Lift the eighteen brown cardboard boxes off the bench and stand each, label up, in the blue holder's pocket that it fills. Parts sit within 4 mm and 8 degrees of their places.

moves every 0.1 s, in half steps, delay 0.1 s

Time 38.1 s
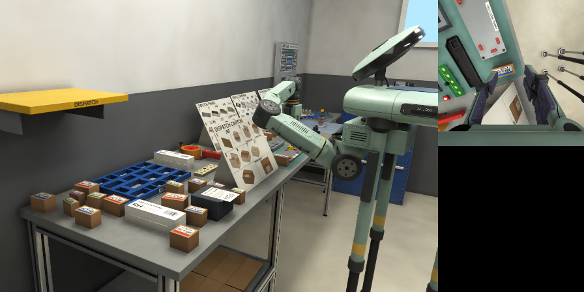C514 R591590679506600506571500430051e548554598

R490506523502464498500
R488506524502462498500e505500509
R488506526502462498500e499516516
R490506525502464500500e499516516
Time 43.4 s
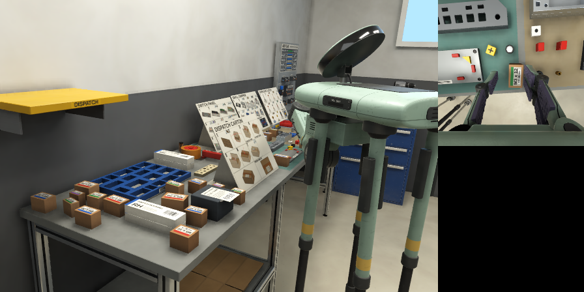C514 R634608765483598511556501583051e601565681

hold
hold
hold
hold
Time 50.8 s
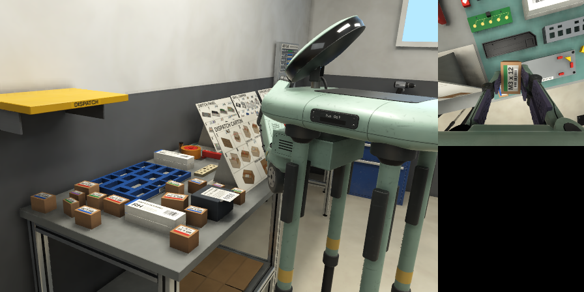C514 R570586697489598515571497571035e551556606

R398456492502520498500
R397456486501522496500
R400460480501522496500
R398460478500522498500
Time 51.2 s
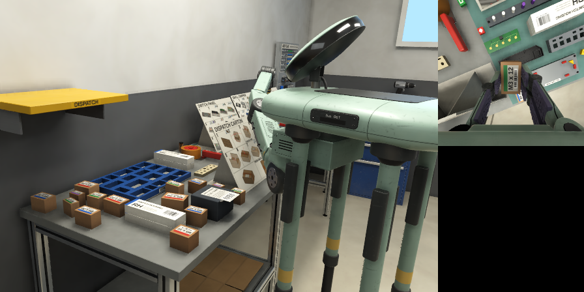C514 R548576695494598517581495558035e537552601

R399462472500522500500
R404464468500522498500
R400464464500522500500
R403466462500520500500
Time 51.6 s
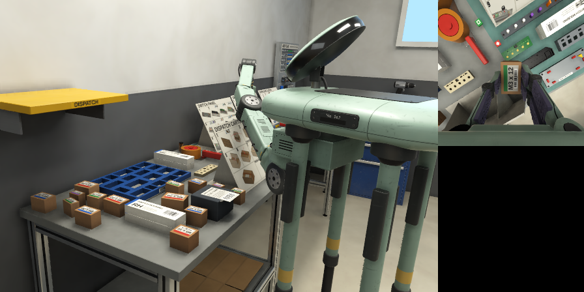C514 R526568688498598519590493544035e526549596

R406466457502520500500
R406466453502522500500
R405468448502522500500
R410470445502522502500
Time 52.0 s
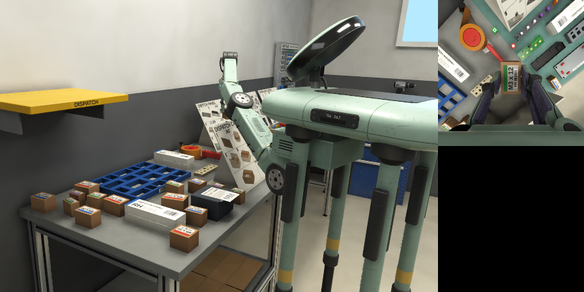C514 R506561679501598520595493529035e516546588

R410472439501524504500
R415474434501524506500
R418478430503528507500
R426484428503532509500
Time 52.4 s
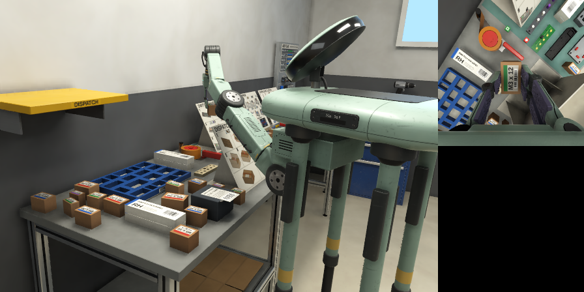C514 R487555666501598521599496511035e505544577

R438496431502534511500
R451508442502534512500
R455526450500536512500
R458542459498536510500
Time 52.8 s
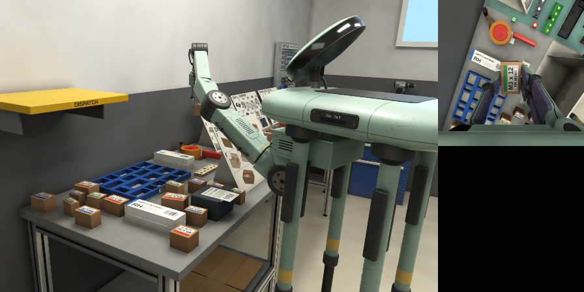C514 R474556652498597524599505485035e492545561

R449558466499534508500
R436570468499530506500
R426576466497524504500
R424574466498518500500
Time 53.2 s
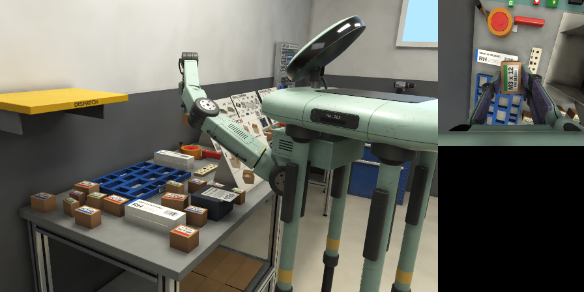C514 R462569644499597523592510462035e483553552

R422570467498512498500
R420568467499510496500
R418570467497506493500
R422570467497504493500
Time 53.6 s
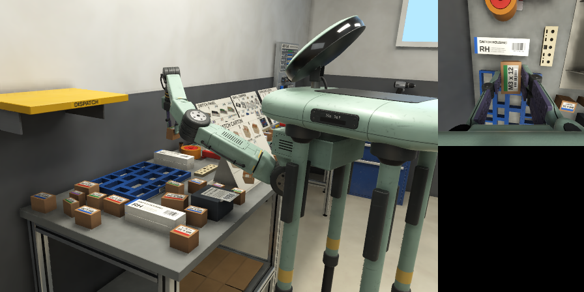C514 R445584637503598522588507453035e477562549

R433572475495502493500
R446572481495502493500
R459558487
R471536491498500498500
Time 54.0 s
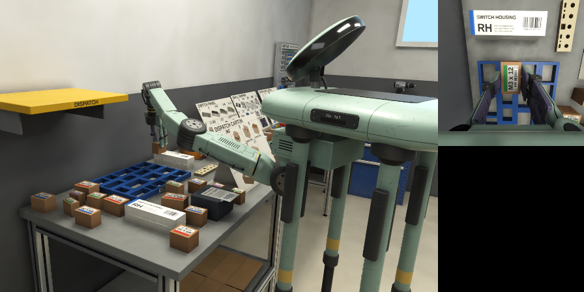C514 R431600632510598519587501451035e476569551

R485514494
hold
hold
hold
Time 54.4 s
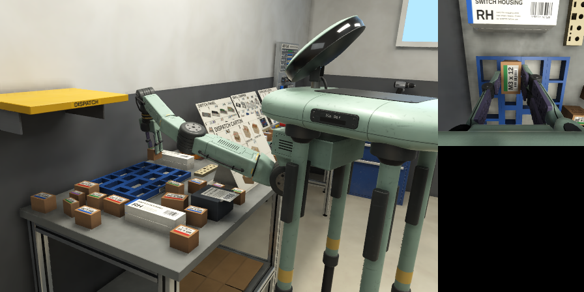C514 R429603631510598518587500451035e476570552

hold
hold
R502498502
hold
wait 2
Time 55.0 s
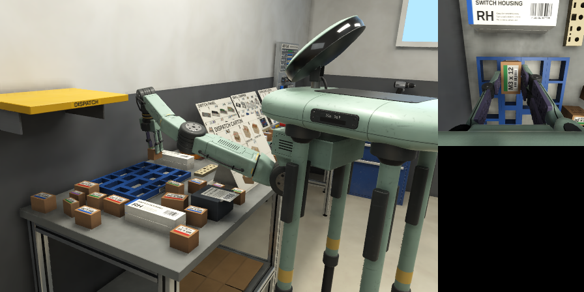C514 R429603631510598518587500451035e476570552

R500512498
R498526498
R498540498
R500542498
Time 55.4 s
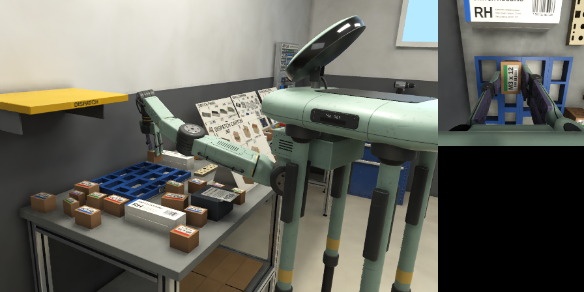C514 R429609631510598518587500452035e474573550

R500536500
R500526500
R500524500
R500524500
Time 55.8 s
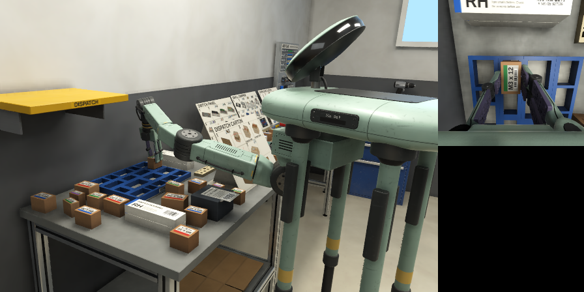C514 R429615631510598518587500451035e473576548

R500524500
R500520498
R500512498
R500504500
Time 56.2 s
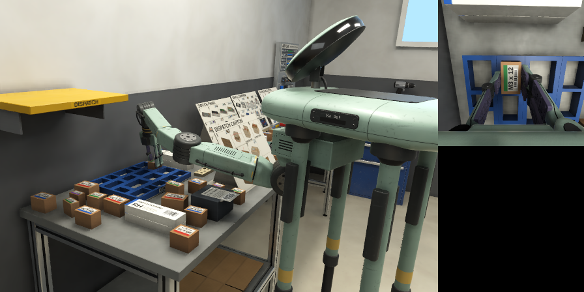C514 R429619630510598518587500451035e472579547

hold
hold
R500500500500502500510
R500500500500502500509
hold
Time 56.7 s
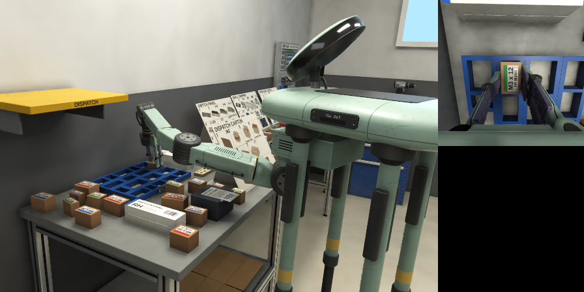C514 R429619631510598518587500451037e472579547

hold
R500486500
R500464500
R514446504500500502507
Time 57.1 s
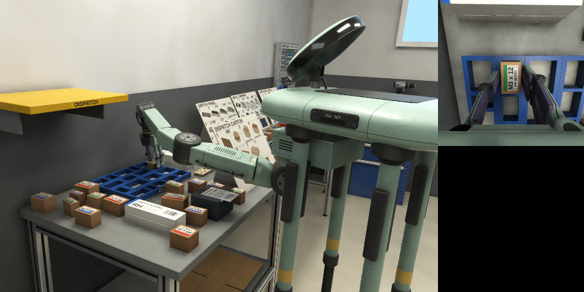C514 R429617631510598518587500451045e473577548

R539442512500502502500
R560436516500504502500
R569428513498506502500
R576422508498506500500
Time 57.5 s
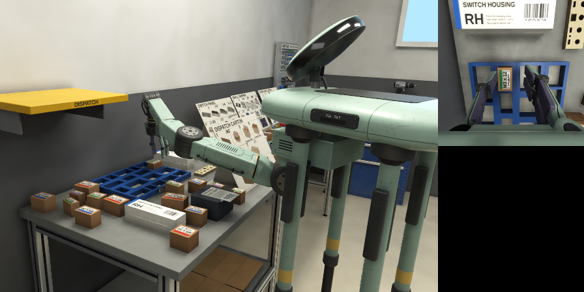C514 R438604633509598518586501449052e474570547

R581424503498506498500
R583430499498506498500
R587436498496504497500
R594438497497504495500
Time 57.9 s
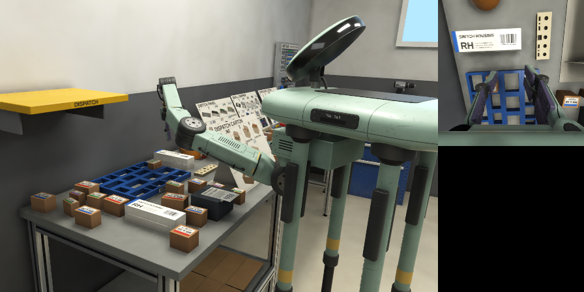C514 R455588634510598516584500445052e476562545

R592440496499506496500
R594442497499506496500
R596442497499508494500
R597442499499508494500
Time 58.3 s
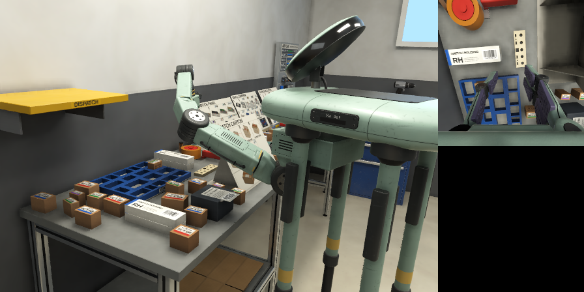C514 R475575633512598514582498442052e479555544

R595444501499508494500
R599448504499510494500
R598452506499510494500
R600452506501512496500
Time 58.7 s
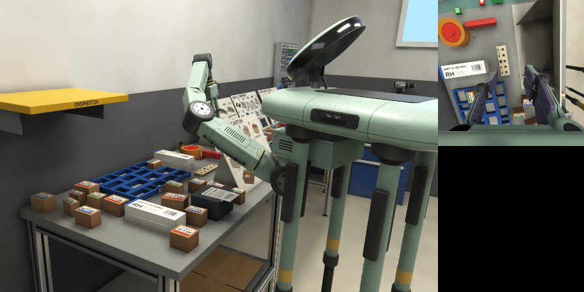C514 R496563633517598513578495437052e484549548

R604454508501514496500
R601460512501516496500
R604466519503520496500
R602472522505522497500
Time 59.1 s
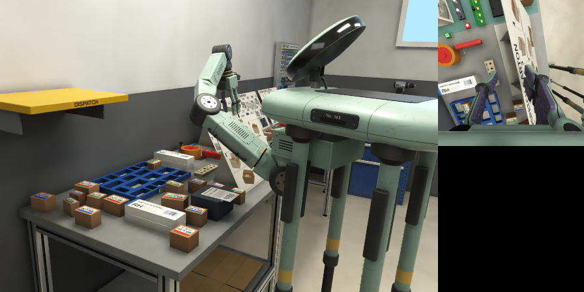C514 R519554635520597511570494429052e490543556

R603478527504524499500
R602486532504530501500
R599498538506534503500
R593510541507536505500
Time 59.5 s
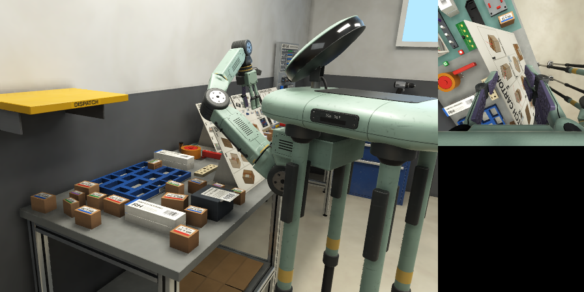C514 R541550642522597510554496416052e500541568

R579520541507536509500
R566530543506536511500
R558538544504534511500
R550544542504534513500
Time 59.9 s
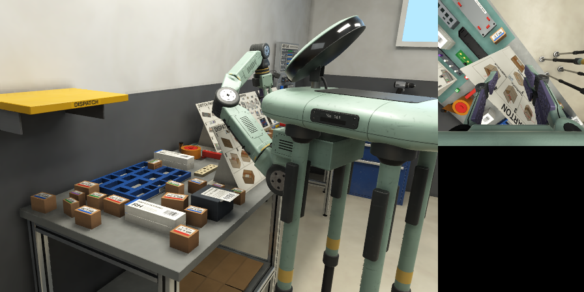C514 R559556652517598508527503404052e509542580

R546550542504534515500
R542554543503534517500
R538560542503534517500
R536566544501534518500
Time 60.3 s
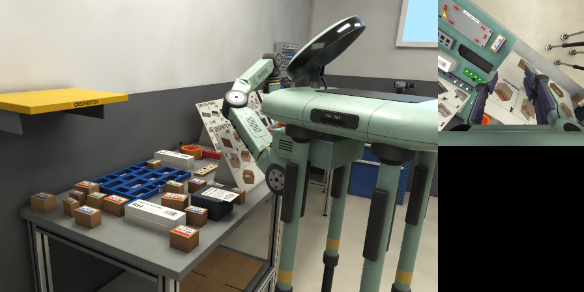C514 R567566660508599506504506400052e518546590

R534570544501532518500
R534574544501532518500
R530576543499532518500
R530578541499532518500
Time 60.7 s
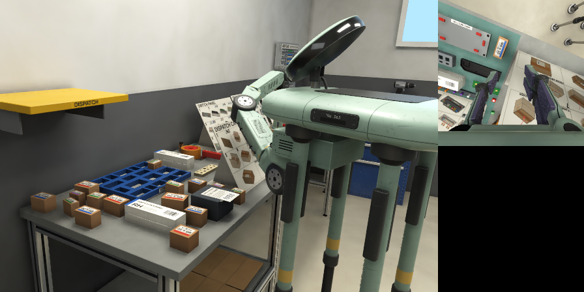C514 R574581669496600505478504402052e528552599

R533582538499532518500
R528586531501532516500
R515586519504530513500
R511574510505524509500
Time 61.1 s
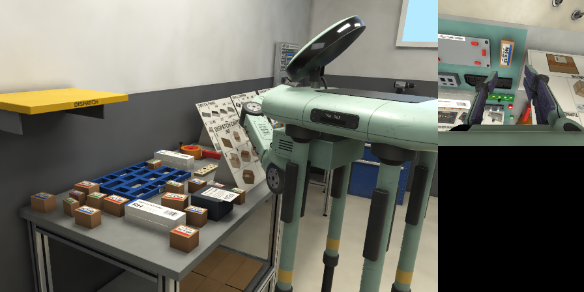C514 R580600677485599507455499411052e534560604

R515544504505514505500
R518520503504506501500
R510508502
hold
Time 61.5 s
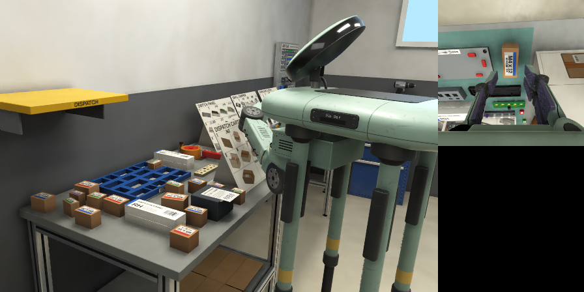C514 R583608678482598511447500415052e534562605

hold
hold
R500510500
R500520500
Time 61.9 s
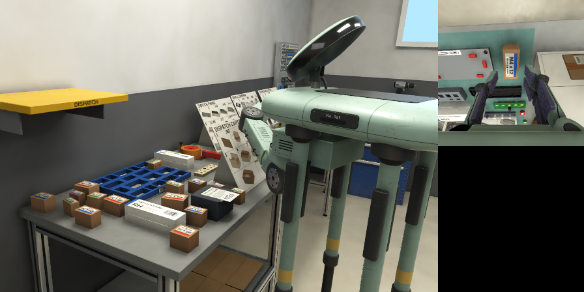C514 R583609678483598511447501415052e533563605

R500526500
R500522500
R498512500
hold
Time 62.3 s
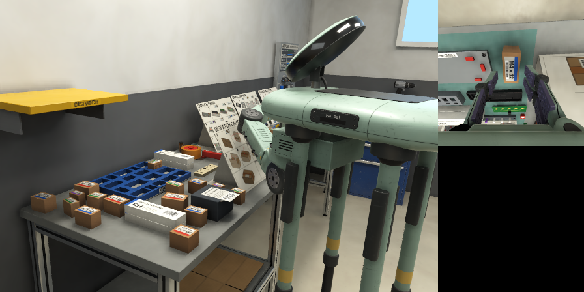C514 R583613678483598511447501415052e532565605

hold
hold
R502524500
R502544500498502500476
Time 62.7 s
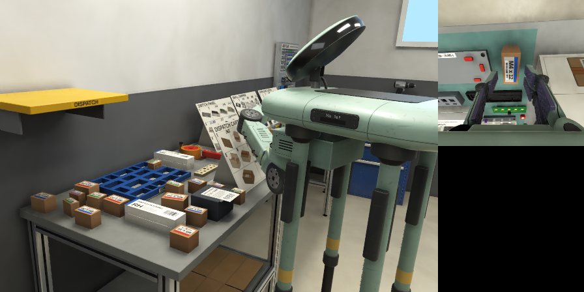C514 R583615678483598511447501415052e532566606

R500538500
R500516500500500500500
hold
R500500500
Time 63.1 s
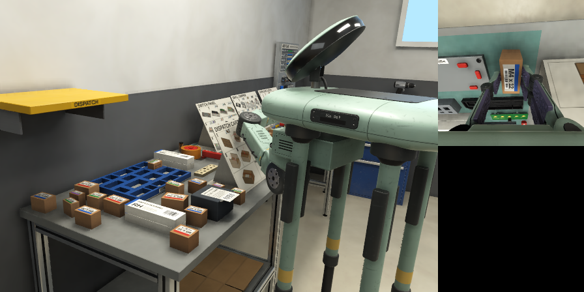C514 R583621678483598511447500415036e531568606

hold
hold
hold
hold
R500484500
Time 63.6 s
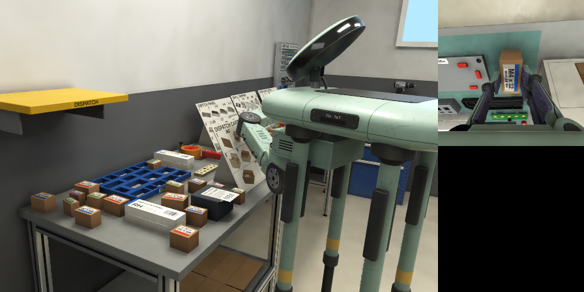C514 R583621678483598511447500415036e531568606

R500462500
R496434497
R491416493
R475408480502498500500
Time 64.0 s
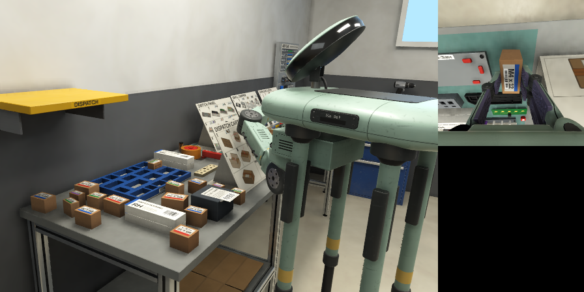C514 R582611678483598511447500415035e532562605

R463406468502496498500
R463404464503496494500
R471400469505494493500
R475398476507494491500
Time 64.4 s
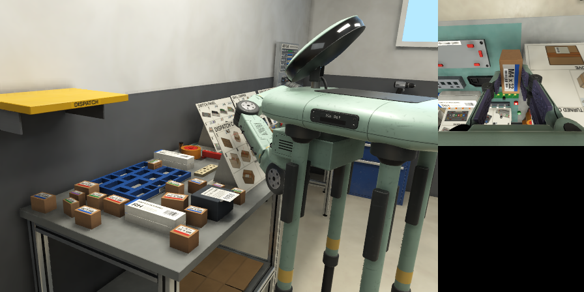C514 R576590671485598513449504414035e526552597

R475394480507492491500
R462400484509492491500
R448410486509492491500
R431420489510492489500
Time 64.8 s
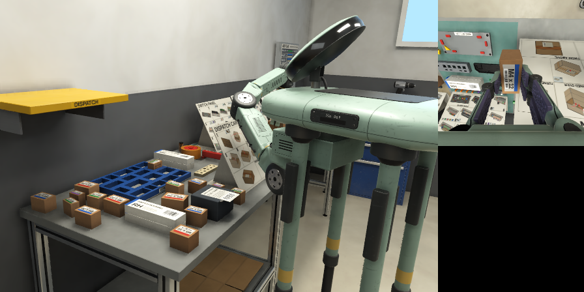C514 R567566667492598520455514412035e521544590

R422426492510492489500
R415436497509490491500
R409442498509488491500
R401448498509486491500
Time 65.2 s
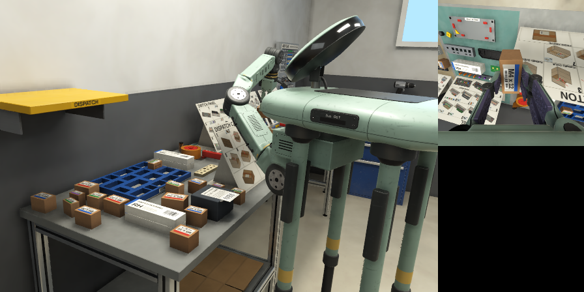C514 R549552665498596527463524410035e513540581

R399458498509486491500e466502472
R397466500507486493500
R397476498505486493500
R393484495505484495500
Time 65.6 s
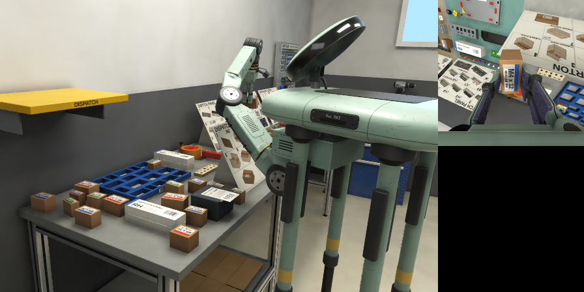C514 R529545665500595531473530409035e507540576

R390494493503484494500
R388504490501484494500
R395514487499484496500
R395522483496482497500
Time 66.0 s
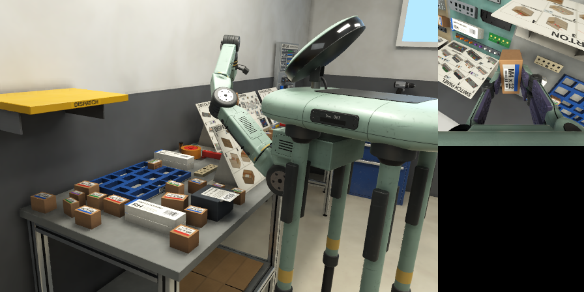C514 R506544663501594533485533407035e501542571

R396528479494480499500
R399536476492480499500
R403542472490480498500
R408546469488478498500
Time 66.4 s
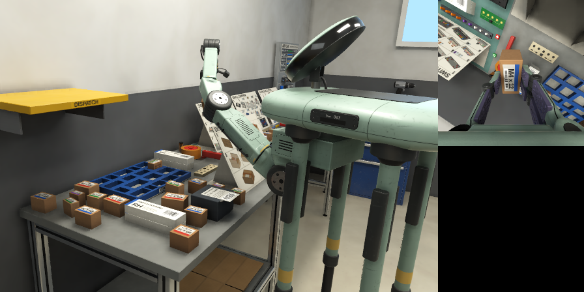C514 R484551659499596528499528404035e496545569

R408550467486478500500
R412552466486478502500
R415554462486478502500
R416556458486476500500
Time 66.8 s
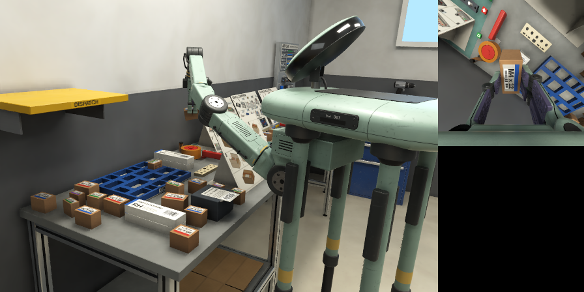C514 R464562651495598517515518403035e493550568

R418556457486476500500
R418558455484476501500
R421558451483476503500
R423556447483474503500
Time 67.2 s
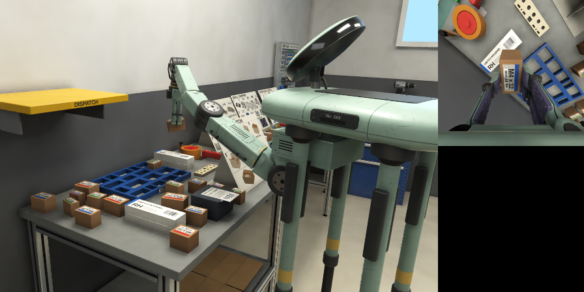C514 R446575642494600506532507406035e489555567

R422554443486474502500
R425552439488474502500
R428552434487472504500
R432546428489472504500
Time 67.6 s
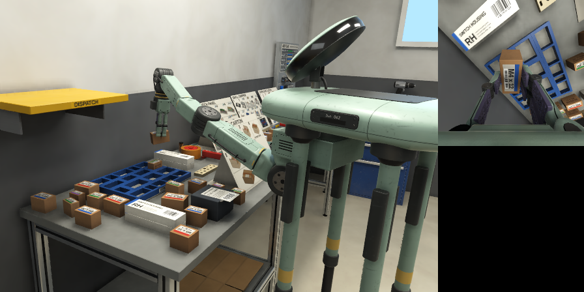C514 R428588627492599492553498415035e486560566

R437542423491472503500
R441536416493470503500
R445532412495470505500
R450526407497472506500
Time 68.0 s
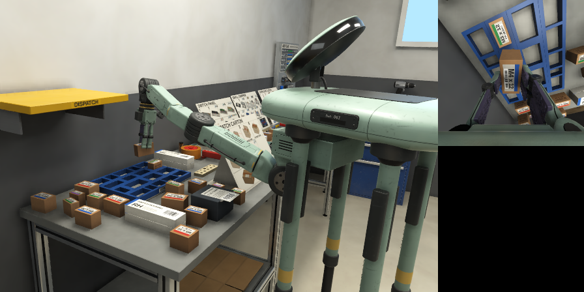C514 R416596612492599486568495427035e479564556

R454518406499474504500
R455512402499476504500
R455510402499478504500
R458510408499480506500
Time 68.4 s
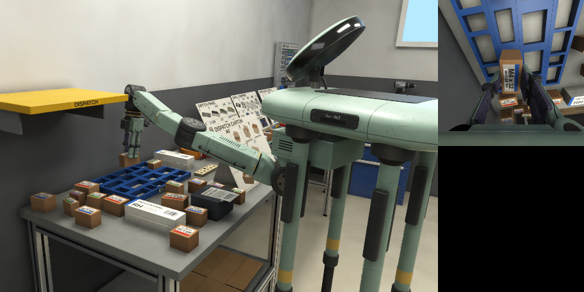C514 R406600591491598483581497441035e474565540

R461510417499482506500
R470514445499488504500
R478516472
R487512490
